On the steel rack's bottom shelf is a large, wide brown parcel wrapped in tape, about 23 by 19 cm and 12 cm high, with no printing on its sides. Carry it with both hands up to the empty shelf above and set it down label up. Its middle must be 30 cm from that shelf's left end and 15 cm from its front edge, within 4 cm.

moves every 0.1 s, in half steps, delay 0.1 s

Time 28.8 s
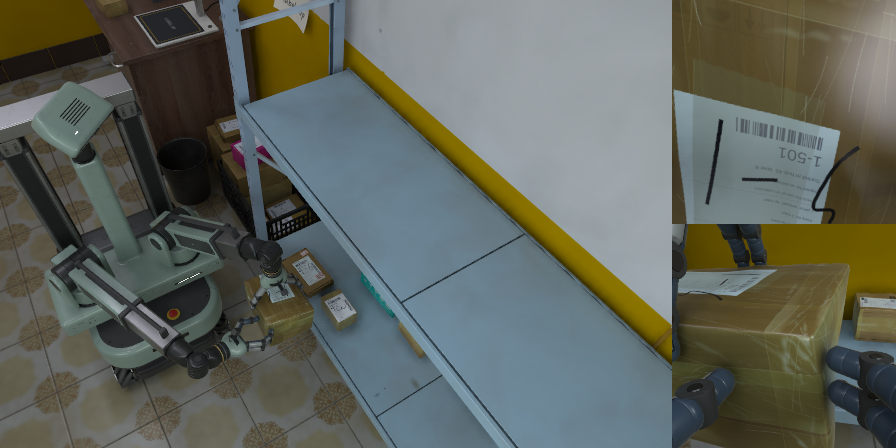C550 R450884457572525565567500426056t500461645i512533646m488535647e387869433 L459880484501600500413501450126t500584639i512411636m488412637e440829498

hold
hold
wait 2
R505496505 L495490495
R505490505 L495484495t500484507i500521510m500522510
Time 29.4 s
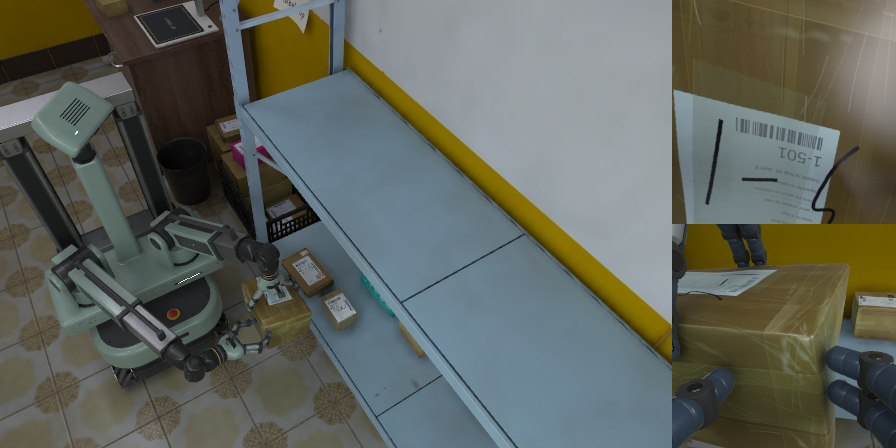C550 R448884455572525565567500426056t500461645i512533646m488535647e385869431 L457880482500600500413500450126t500584639i512411636m488412637e439829496

R505480505e501486506 L495474495e499478496
R505468505e501474506 L495462495e499466496
R505456505e501462506 L495450495e499454496
R505448505e502452508 L495442495e499446496
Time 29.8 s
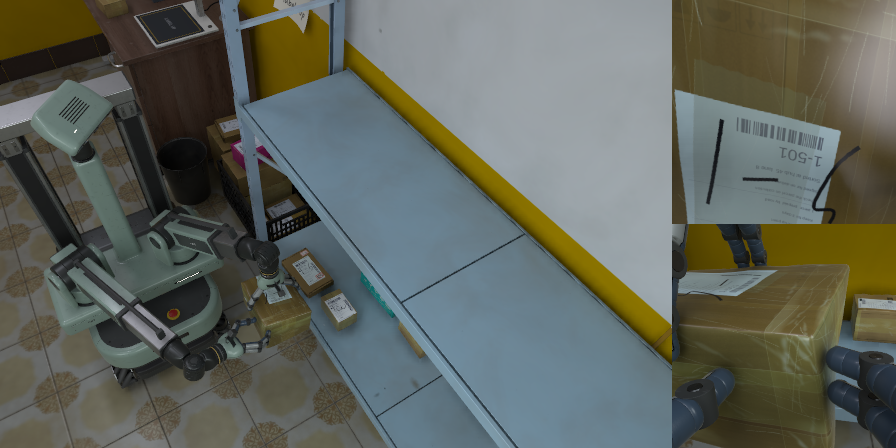C550 R448881455572525565567500426056t500461645i512533646m488535647e385867431 L457877482500600500413500450126t500585639i512411637m488412637e439827496

R505438505e502442508 L495432495e499436496
R505428505e502434508 L495422495e499426496
R505422505e502428508 L493416496e499422496
R505424505e502430508 L493416496e499422496
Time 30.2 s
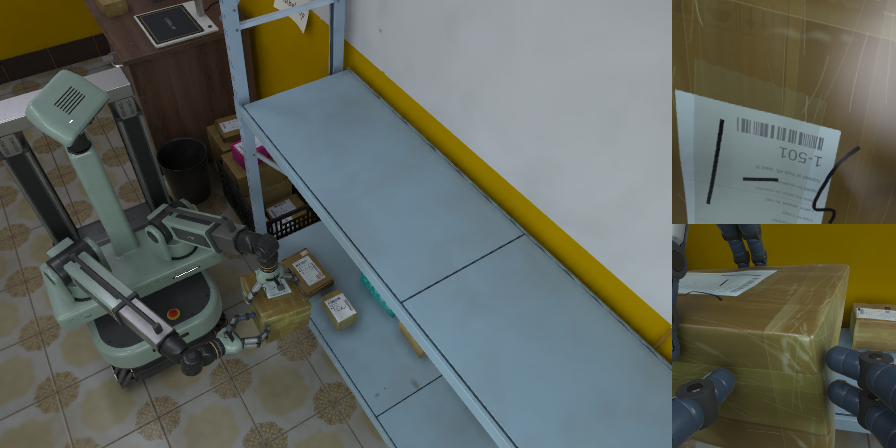C550 R448872455572525565567500426056t500461645i512533646m488535647e385859431 L458868482500600500413500450126t500585639i512411637m488412637e439818496

R505428505e502434508 L493422496e497426497
R505432505e502436508 L495424495e499428496
R505434505e502438508 L495428495e499430496
R505434505e502438508 L495428495e499432496
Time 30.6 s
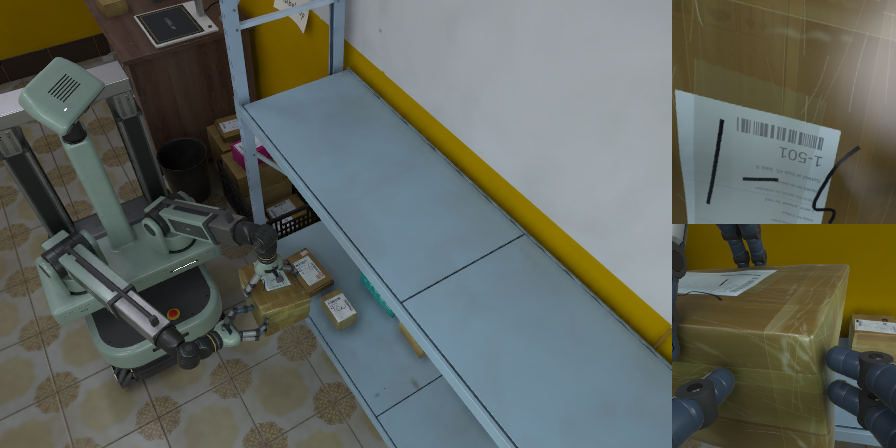C550 R448861455572525565567500426056t500461645i512533646m488535646e385848431 L457857482500600500413500450126t500585639i512411637m488412637e439807496

R505434505e502438508 L495428495e499432496
R505434505e502438508 L495428495e499432496
R505434505e502438508 L495426495e499430496
R505432505e502438508 L493426496e497430497
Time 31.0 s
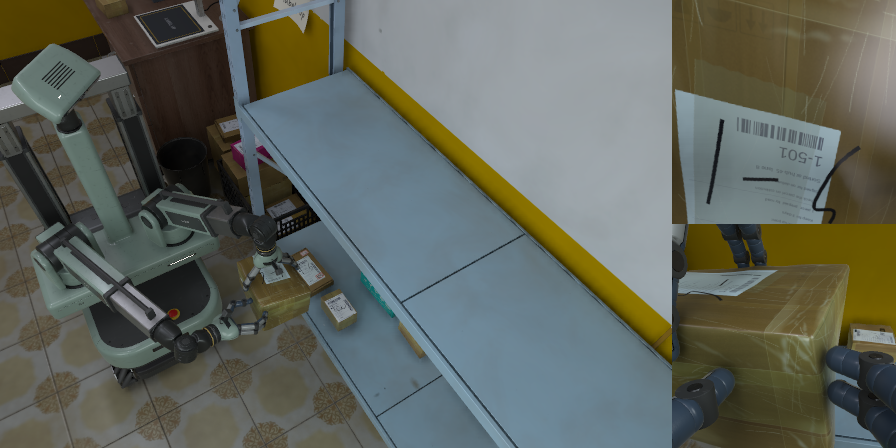C550 R448851455572525565567500426056t500461645i512533646m488535646e385838431 L458847482500600500413500450126t500585639i512411637m488412637e439797496

R505436505e502440508 L493430496e497434497
R505436505e502440508 L493430496e497434497
R505436505e502440508 L495430495e499434496
R505436505e502440508 L495430495e499432496
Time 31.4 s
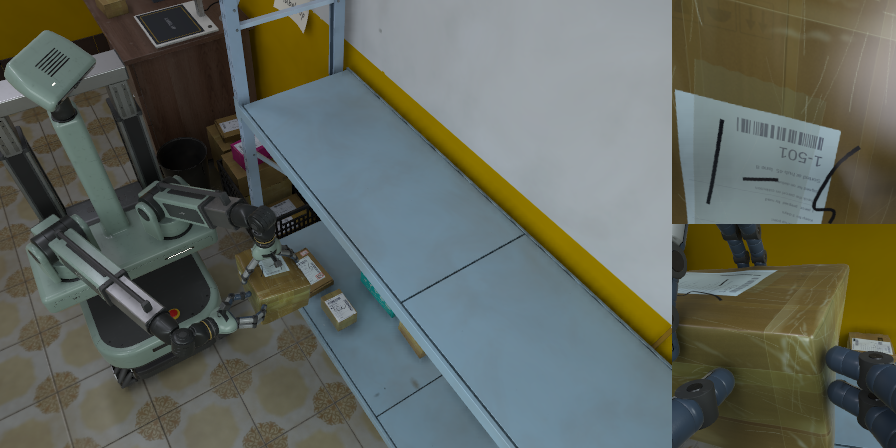C550 R448841455572525565567500426056t500461645i512533646m488535646e385828431 L457837482500600500413500450126t500585639i512411637m488412637e439788496

R505436505e502440508 L495430495e499434496
R505434505e502438508 L493428496e499432496
R505432505e502438508 L493426496e499430496
R505432505e502438508 L493426496e497430497
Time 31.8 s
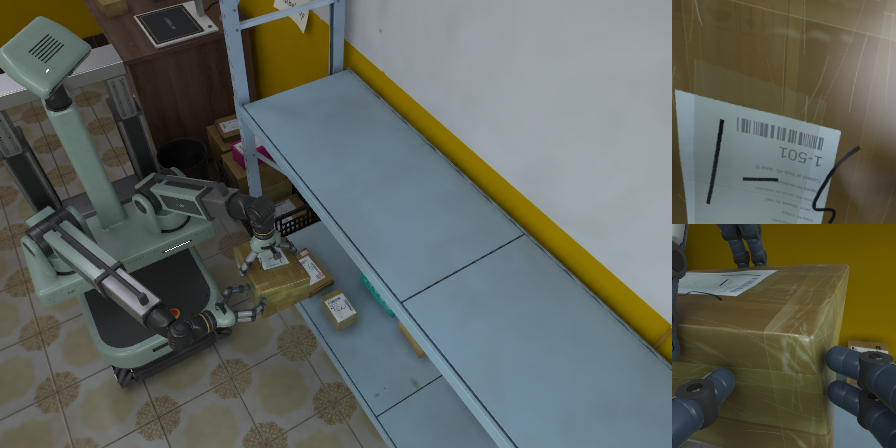C550 R448832455572525565567500426056t500461645i512533646m488535646e385818431 L458828482500600500413500450126t500585639i512411637m488412637e439778496

R505434505e502440508 L495428495e499432496
R505438505e502442508 L495432495e499436496
R505440505e502444508 L495434495e499436496
R503438505e502442508 L493432496e497436497
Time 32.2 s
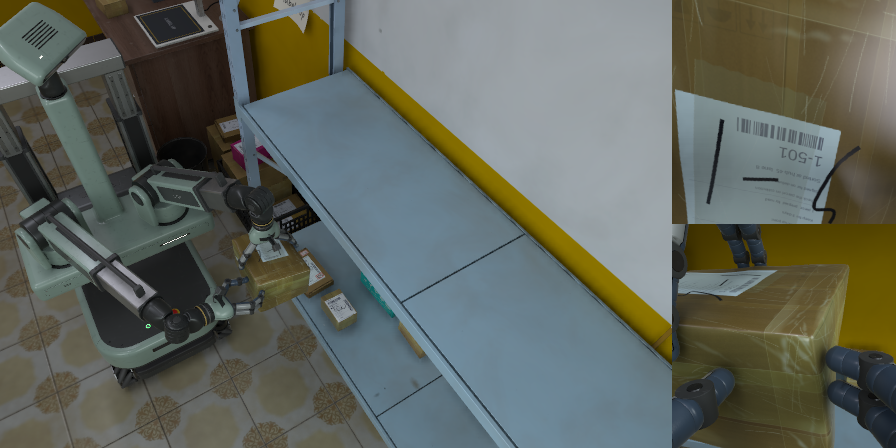C550 R448822455572525565567500426056t500461645i512533646m488535646e385808431 L458818482500600500413500450126t500585639i512411637m488412637e439768496

R503440505e502444508 L493434496e497436497
R503446505e502448508 L493438496e497440497
R505454505e502456508 L495448495e497450497
R505466505e501468506 L495458495t500484506i500522509m500522509e497460497
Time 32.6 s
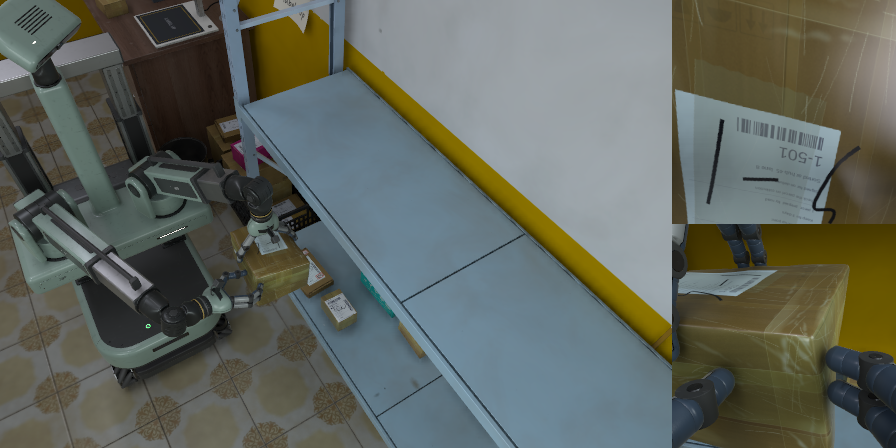C550 R448813455572525565567500426056t500461645i512533646m488535646e385799431 L457809483500600500413500450126t500585639i512411637m488412637e439759496

R505476505 L495470495
R505486505
hold
hold
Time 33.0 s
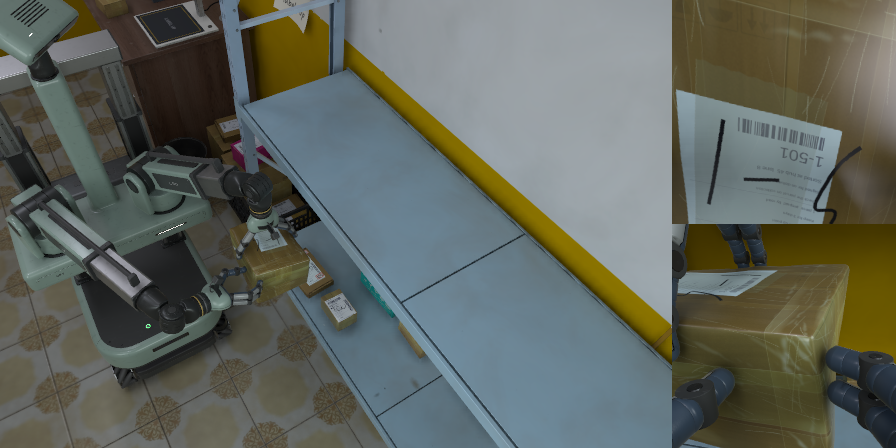C550 R448810455572525565567500426056t500461645i512533646m488535646e385795431 L458806483501600500413501450126t500585639i512412637m488413637e439755496

hold
R505494505 L492486494
R505488505e502492508 L492482494e497484497
R505480505 L493472496
R505468505e502472508 L493462496e499464496
R505458505e502462508 L493452496e497456497
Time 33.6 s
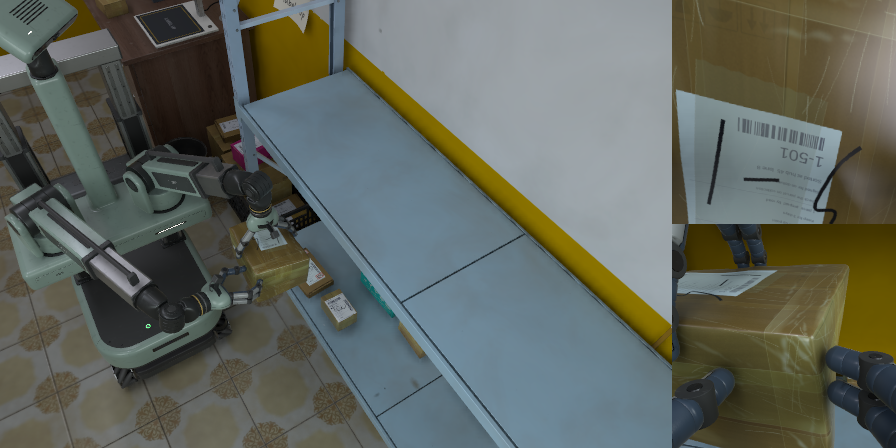C550 R448808455572525565568500426056t500461645i512533646m488535646e385794431 L458804482501600500413501450126t500585639i512412637m488413637e439754496

R505446505e502450508 L493440496e499444496
R505438505e502442508 L493430496e499434496
R505428505e502434508 L495420495e499424496
R506422507e502428508 L495414495e499420496
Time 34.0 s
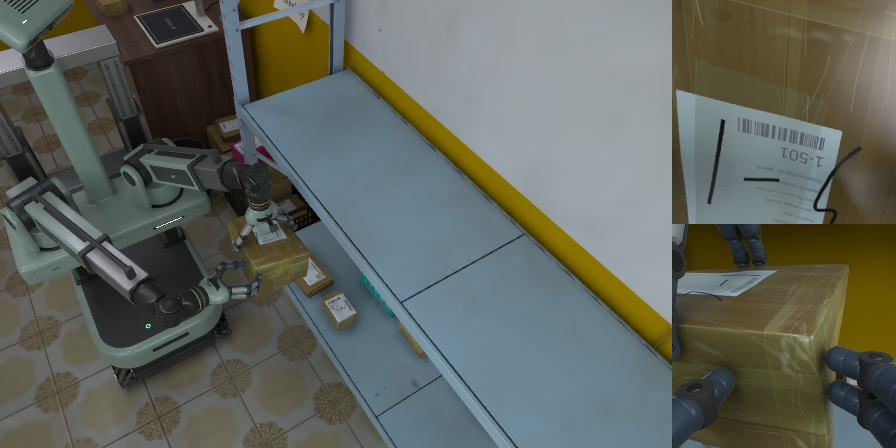C550 R448801455572525565568500426056t500461645i512533646m488534646e385787431 L457797482501600500413501450126t500585639i512412637m488413637e439747496

R505428505e502434508 L493422496e499428496
R505432505e502438508 L493426496e499430496
R505436505e502440508 L493430496e499434496
R505436505e502440508 L492428494e499432496
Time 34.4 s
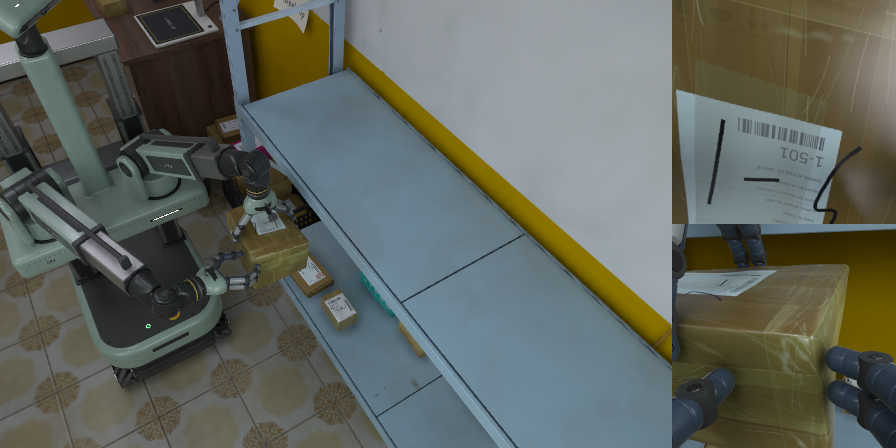C550 R448790455572525565567500426056t500461645i512533646m488534646e385776431 L458786483501600500413501450126t500585639i512412637m488413637e439736496

R505434505e502438508 L493426496e499430496
R505432505e502438508 L493426496e499430496
R505432505e502436508 L493424496e499428496
R506432507e502436508 L493424496e499430496
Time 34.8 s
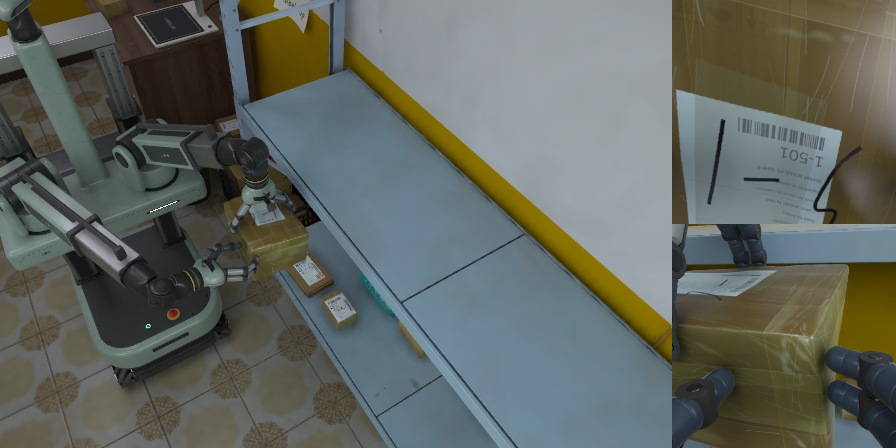C550 R448780455572525565568500426056t500461645i512533646m488534646e385766431 L458776482501600500413501450126t500585639i512412637m488413637e439726496

R506436507e502440508 L493428496e499432496
R503436505e502440508 L493430496e499434496
R505436505e502440508 L492430494e499432496
R505436505e502440508 L492428494e499432496
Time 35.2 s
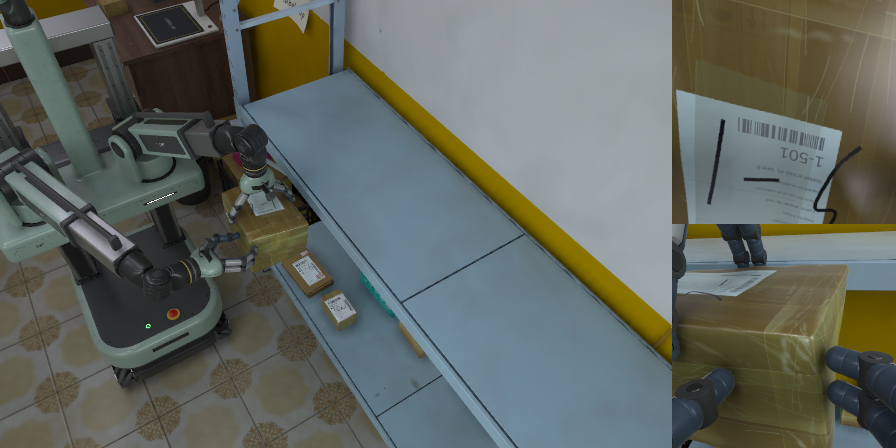C550 R448770455571525565568500426056t500461645i512533646m488534646e385757431 L458766483501600500413501450126t500585639i512412637m488413637e439716496

R505436505e502440508 L492428494e499432496
R505436505e502440508 L493428496e499432496
R506434507e502438508 L493426496e499430496
R506432507e502436508 L493426496e499430496
